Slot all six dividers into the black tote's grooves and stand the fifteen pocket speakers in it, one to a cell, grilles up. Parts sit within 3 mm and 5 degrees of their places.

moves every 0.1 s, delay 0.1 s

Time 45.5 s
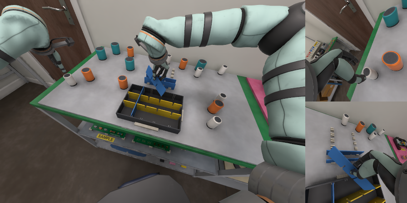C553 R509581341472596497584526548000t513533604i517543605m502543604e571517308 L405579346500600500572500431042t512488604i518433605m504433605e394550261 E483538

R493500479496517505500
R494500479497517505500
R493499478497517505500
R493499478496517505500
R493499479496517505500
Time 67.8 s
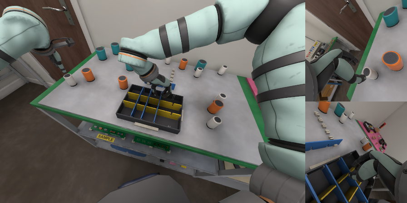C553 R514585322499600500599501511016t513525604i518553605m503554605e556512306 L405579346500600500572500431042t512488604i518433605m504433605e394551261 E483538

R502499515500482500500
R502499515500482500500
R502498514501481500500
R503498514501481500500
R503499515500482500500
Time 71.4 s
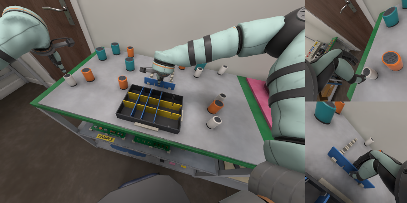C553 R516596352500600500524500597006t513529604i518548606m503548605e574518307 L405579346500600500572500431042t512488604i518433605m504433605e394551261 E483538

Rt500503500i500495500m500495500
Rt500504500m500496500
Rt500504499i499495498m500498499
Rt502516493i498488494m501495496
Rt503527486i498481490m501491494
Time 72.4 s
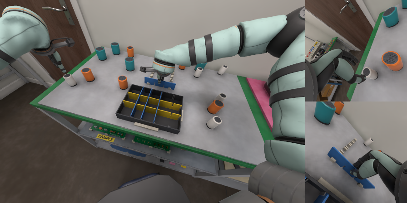C553 R516593352500600500523500597000t513533604i517542605m501543604e575516306 L405579346500600500572500431042t512488604i518433605m504433605e394550261 E483538

R501462494500504501500
R502475490498510503500
R504491486497515504500
R505498484497517504500
R505499483497517505500
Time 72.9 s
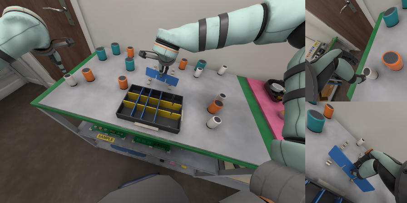C553 R517581349496600498537503593000t514534603i517543606m501542605e577511303 L405579346500600500572500431042t512488604i518433605m504433605e394551261 E483538

R505499483497517505500t502527486
R505499483497517505500
R505499483497517505500
R505499483496517505500
R505499483496516505500
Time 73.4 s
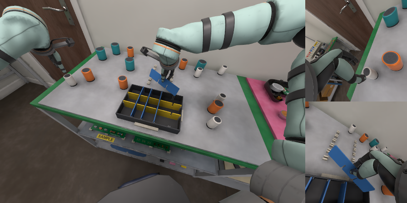C553 R519581340485599496564513576000t514534603i517543606m501542605e578510302 L405579346500600500572500431042t512488604i518433605m504433605e394551261 E483538

R505499482497516505500
R505500482497517505500
R505499483497517505500
R505499483496517505500t501527485i498478488
R504499482496517505500
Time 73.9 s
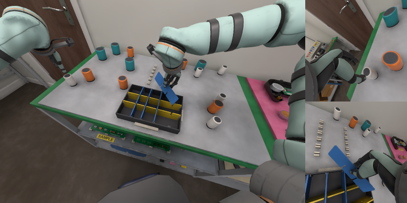C553 R521581331474596497583524551000t514534604i517543606m501542605e582511301 L405579346500600500572500431042t512488604i518433605m504433605e394551261 E483538

R504499482497517505500
R505500482497517505500
R505499483497517505500
R505499483496516505500
R504500482496516505500
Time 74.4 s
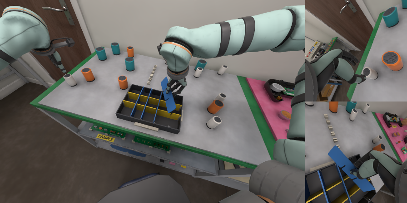C553 R524582322464593501591535520000t513534603i518543606m501543605e587514300 L405579346500600500572500431042t512488604i518433605m504433605e394551261 E483538

R504499482497517505500
R505499482497517505500
R504499483497516505500t500526486m503490494
R503499486497514505500
R503500489498510503500
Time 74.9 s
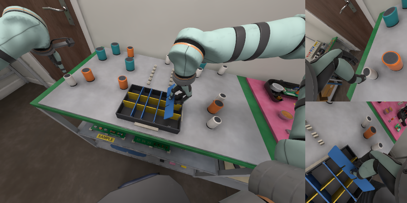C553 R526582313456589509589545489000t513534603i518543606m502543605e593517299 L405579346500600500572500431042t512488604i518433605m504433605e394551261 E483538

R502499494499505502500
hold
R500498499499500500500
hold
hold
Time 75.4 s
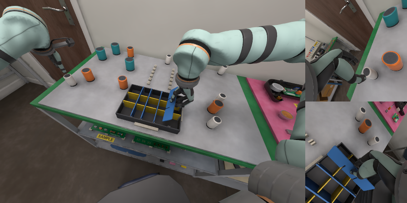C553 R526582310454588511586547479000t513534603i518543606m503543605e595518298 L405579346500600500572500431042t512488604i518433605m504433605e394551261 E483538

R500499498
hold
hold
hold
R503502498501498497500
R507505497501496494500
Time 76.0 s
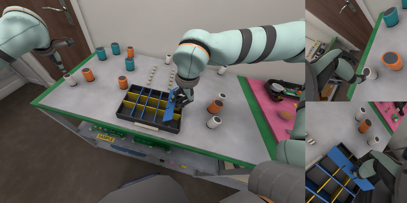C553 R526582310454588510586547479000t513534603i518543606m503543605e595518298 L405579346500600500572500431042t512488604i518433605m504433605e394551261 E483538

R510508496501497495500
R512509496
R512509496
R509506497500500499500
R501502498498500492500
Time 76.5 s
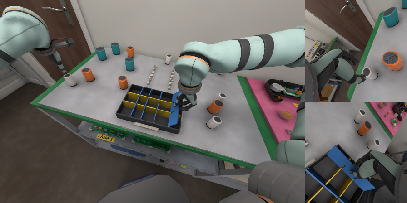C553 R532587308459591510589542483000t513534603i518543606m503543605e597519297 L405579346500600500572500431042t512488604i518433605m504433605e394551261 E483538

R494499500496500485500
R491498501495500482500
R492498501496500482500
R495499500498500489500
R499500500499500496500
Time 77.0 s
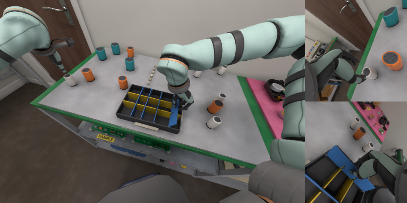C553 R531588309483598504597518481000t513534603i518543606m503543605e583516304 L405579346500600500572500431042t512488604i518433605m504433605e394551261 E483538

hold
hold
R497501500499500493500
R494502501497500485500
R493506501496500484500
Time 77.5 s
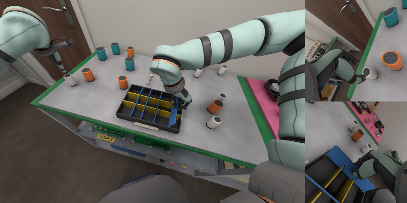C553 R530588309490600502598510481000t513534603i518543606m503543605e577515305 L405579346500600500572500431042t512488604i518433605m504433605e394551261 E483538

R494509501497500487500
R497512500499500495500
R500512499501500504500
R502510498502500507500
R502507498502500506500t499520491i498483492m501492496
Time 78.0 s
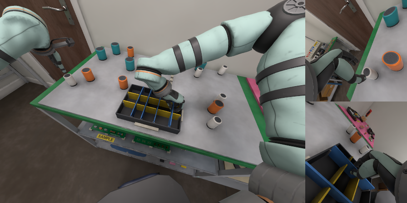C553 R528594309504600499598496481000t513533603i518543605m503543605e567518309 L405579346500600500572500431042t512488604i518433605m504433605e394550261 E483538

Rt499507498i499494498m501498499
Rt500499500i500501500m500501500
R500501500500500501500i500502500m500502500
Rt500499500i500502500m500502500
Rt500499500i500502500m500503500
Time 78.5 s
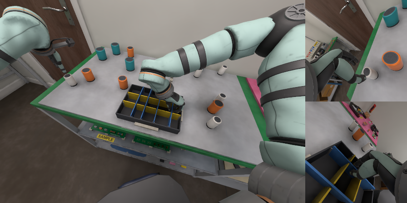C553 R528595309500600500598500481001t513531604i518544606m503544605e569519309 L405579346500600500572500431042t512488604i518433605m504433605e394551261 E483538

Rt500495500i500509500m500507500
Rt500492500i500509499m500508500
Rt500494500
Rt500498501i500503500
hold
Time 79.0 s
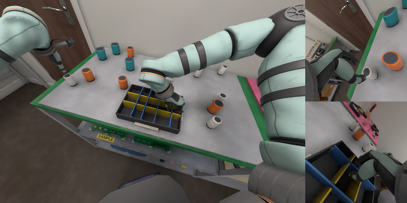C553 R528595309500600500598500481015t513525604i518553605m503552605e569519309 L405579346500600500572500431042t512488604i518433605m504433605e394551261 E483538

Rt500501500
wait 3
R501498499
R501496499
R500488498
R501478499
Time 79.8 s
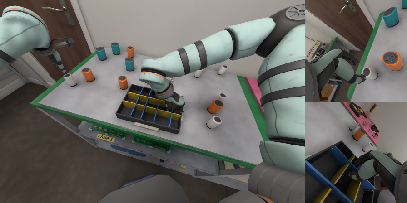C553 R528595309500600500598500481016t513525604i518554606m503553605e569519309 L405579346500600500572500431042t512488604i518433605m504433605e394551261 E483538

R504467502500499500500
R509462506500497500500t500497500i500503500m500503500
R521472517500493500500t500491500i500508500m500509500
R533486528500490499500t500487500i500512500m501513500
R539495533500489499500
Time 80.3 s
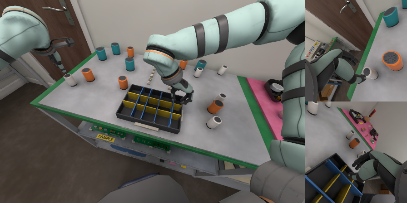C553 R535580315499600500599501488026t513520604i518559606m503559605e578508301 L405579346500600500572500431042t512488604i518433605m504433605e394551261 E483538

R541498535500488500500
R541499535501487500500m500502500
R541499534501487499500
R541499533501487499500
R540500534501488499500e522511493
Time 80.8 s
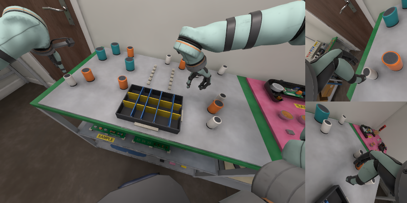C553 R556579334499600499599501511042t513512604i518566606m504567605e592508294 L405579346500600500572500431042t512488604i518433605m504433605e394551261 E483538

R540500534501488499500
R541500535501487500500e519515495
R541499535502487500500e519517495
R540499534502488499500
R540499533501488499500
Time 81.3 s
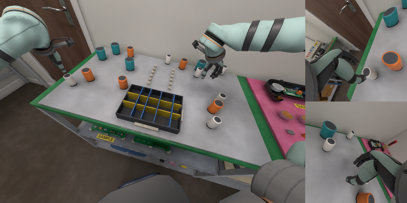C553 R576579352499600499595502532042t513512604i518566606m504567605e602514290 L405579346500600500572500431042t512488604i518433605m504433605e394551261 E483538

R540499534501487499500
R540499534501487500500
R540499534501488500500
R540499534502488500500
R540499534502487499500
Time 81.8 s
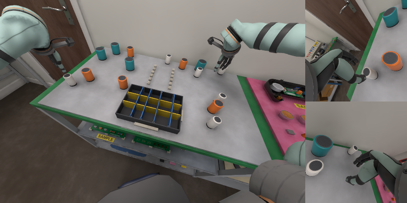C553 R597579371499600499585502552042t513512604i518566606m504567605e606520290 L405579346500600500572500431042t512488604i518433605m504433605e394551261 E483538

R540499534502487499500
R538499533501488500500
R533499528501490500500
R525499521502492499500
R513499511
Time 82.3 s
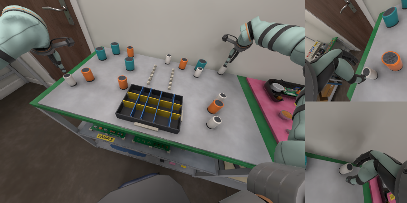C553 R618579389498600499572502570042t513512604i518566606m504567605e601528298 L405579346499600500572500431042t512488604i518433605m504433605e394550261 E483538

R503499503
hold
hold
hold
hold
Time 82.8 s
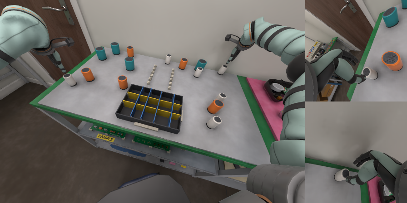C553 R622580393499600500569500572042t513512604i518566606m504567605e598531300 L405579346500600500572500431042t512488604i518433605m504433605e394550261 E483538

hold
hold
R498497497
hold
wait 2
L500510498
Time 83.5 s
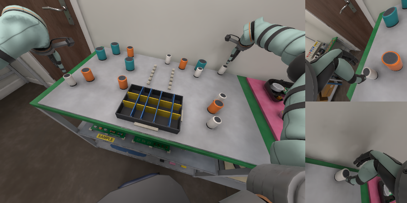C553 R621580393499600500569500572042t513512604i518566606m504567605e599530300 L405579346500600500572500431042t512488604i518433605m504433605e394550261 E483538

L500520498t500497500i500503500m500502500
L500524498501500499500t500495500i500505500m500504500
R498497498500499500500 L500521498
L500512498t500496500i500505500m500504500
Lt500497500i500505500m500504500
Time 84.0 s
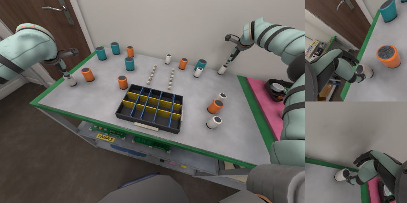C553 R621579393499600500569500573042t513512604i518566606m504567605e599530300 L405588346500600500572500431035t512484604i518437605m504436605e393556260 E483538

Lt500497500m500504500
Lt500502500i500499500m500504500
Lm500504500
L499498499t501494499i500505499m500501500
Lt501486497i500509498m500501499
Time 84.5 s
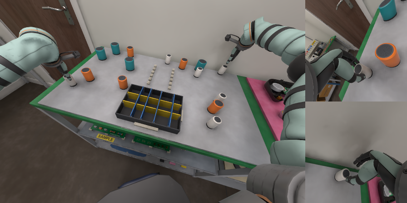C553 R621579393499600500569501573042t513512604i518566606m504567605e599530300 L405590346500600500572500431032t512485604i518439605m504441605e393556260 E483538

L499498498500499500500t501489499i500506499m500500499
Lt501490499i500506499m500502499
L500497499t501489498i499508498m500503499
L500490499t501488497i499509498m500504499
L501481498t501487497i499510498m500505499
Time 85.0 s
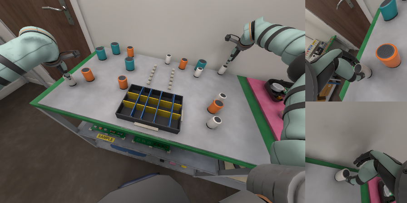C553 R621579393499600500569501573042t513512604i518566606m504567605e599530300 L405589346500600500573500431028t513481604i518441605m503440605e393556260 E483538

L506469495500501500500
L514462491500503500500t501486497i500511498m500505499
L529472484500505500500t501485496i500511497
L542486477500507500500t501483496i500512497m500506499
L548495474500507499500t502482495i499513496m501506498
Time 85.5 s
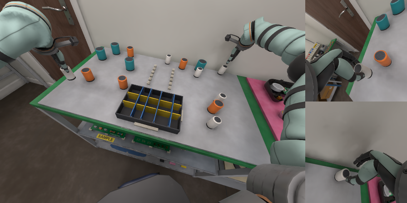C553 R621579393499600500569501573042t513512604i518566606m504567605e599530300 L414575341500600501569501427027t512481604i518442605m503441605e393549260 E483538

L550498474499508499500
L551499474499508500500
L551499474499508500500
L550499473499508499500
L551499473499508499500
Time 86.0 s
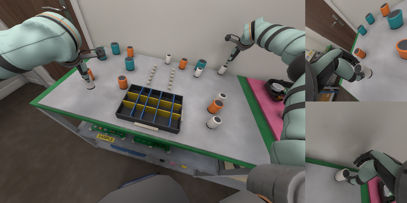C553 R621579393499600500569501573042t513512604i518566606m504567605e599530300 L442575328500600500557501418027t512481604i518442605m504441605e396545263 E483538

L550499473500508499500
L551499474500508499500
L550498474499508499500e527491516
L550498473499508500500e530492516
L550499473499508500500
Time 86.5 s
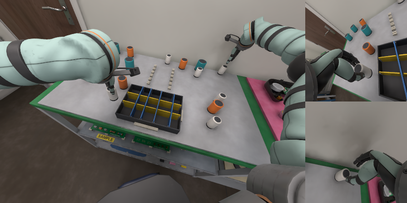C553 R621579393499600500569501573042t513512604i518566606m504567605e598530300 L470575314500600500544500410027t512481604i518442605m504441605e407538270 E483538

L548499475500508499500
L541498478500507499500
L532498482499505499500
L517498490
L504498496500501500500
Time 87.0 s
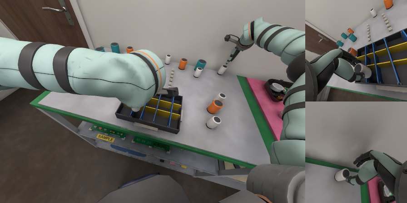C553 R621580393499600500569501573042t513512604i518566606m504567605e598531300 L492575304500600500533500406027t512481604i518442605m504441605e425530277 E483538

hold
hold
L500498499500500499500
Le500508502
hold
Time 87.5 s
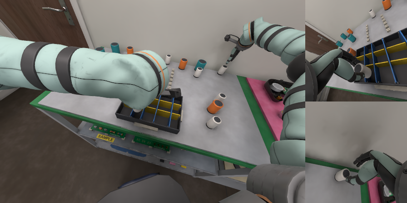C553 R621580393499600500569501573042t513512604i518566606m504567605e598530300 L492575304501600500533500405027t512481604i518442605m504441605e425530277 E483538

L499499498
hold
hold
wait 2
L499499499
L498499499
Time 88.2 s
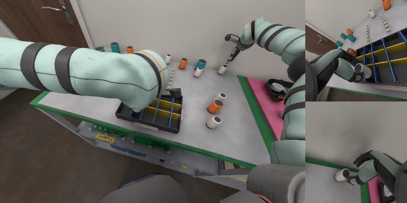C553 R621579393499600500569501573042t513512604i518566606m504567605e598530300 L492575303501600500533500405027t512481604i518442605m504441605e425531277 E483538

hold
hold
hold
R499508497 L499501499501500500500
R499519497500501500500t500503500i500497500m500498500 L499506499502500499500
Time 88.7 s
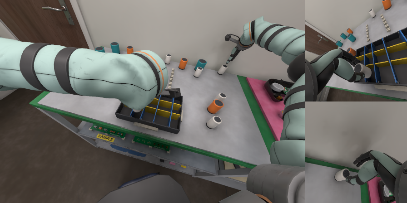C553 R621580393499600500569500573042t513512604i518566606m504567605e598530300 L492575303501600500533500406027t512481604i518442605m504441605e424531277 E483538

R499522498t500506500i500495500m500496500 L500519499
R498519498i500494500m500496500 L500529499
R498511498500500499500t500504500i500494500m500496500 L499525499e500525503
Rt500499500i500494500m500496500 L499516498t502486497i499509498m500504499e500521502
Ri500499500m500496500 L499508498t501495499i500503499m500501499
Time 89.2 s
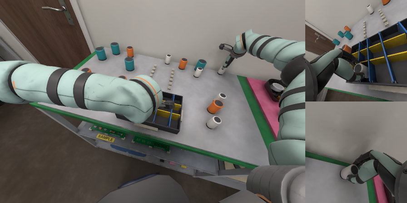C553 R621590393500600500569500572032t513517604i518560606m504562605e599534301 L492587304502600501533501406027t512481604i518442605m504441605e424540278 E483538

Rm500496500 L499503498t500501500i500499500m500499500
Rm500496500 Lt500501500i500499500m500499500
Rm500496500 Lt500502500i500498500m500498500
Rt500504500i500496499m499500500 Lt500502500i500498500m500497500
Rt501510498i500493498m500499499 L500497499t500505500i500494500m500494500
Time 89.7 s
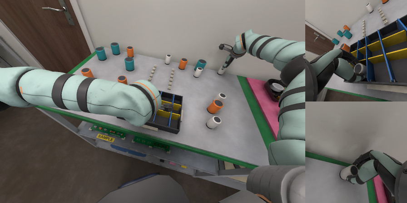C553 R621590393500600500569500572031t513514604i518559606m504557605e599534301 L492589304502600501533501406032t512484604i518439605m504439605e424543278 E483538

L500489499
R499496497t501511498i500493499m500497499 L497480500t500502500i500497500m500498500
R499489497t500511498i499492498m500496499 L486477508500499500500t500505500i500494500m500495500
R497480497t500512498i499491498 L475479518500497500500t500506500i500494500m500494500
R490470493t501513498i499490498m500495499 L464486526500495500500m500495500e475511492
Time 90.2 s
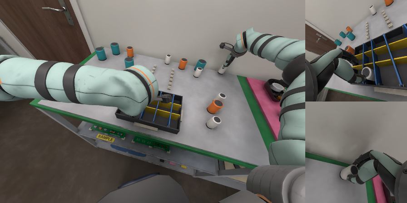C553 R620588392500600500569500572028t513517604i518558605m503558605e598534301 L488581307501600501534501406044t512489604i518432605m504432605e421538277 E483538

R480464487 L457495530500495500500e473520491
R467472479t501514497 L455499532500495501500e475522491
R458484473t501516496i500489497m501495498 L456499532500495501500e480520491
R453492470t501518496i500488496m501494498 L457498532501494500500e483518491
R452496470t501519495i500487496 L456498532501494500500e486516492
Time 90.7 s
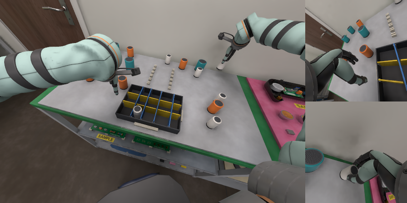C553 R605575383500600501569499572027t513517604i518557606m503557605e604523293 L465579324501600500543500410052t512493604i518429605m504429605e408546272 E483538

R451499470 L456499532501495501500e490515494
R451499470 L456499533501495501500
R451498470 L456498533501494501500
R451498470 L456498532501494501500
R451498470 L456498532501495500500
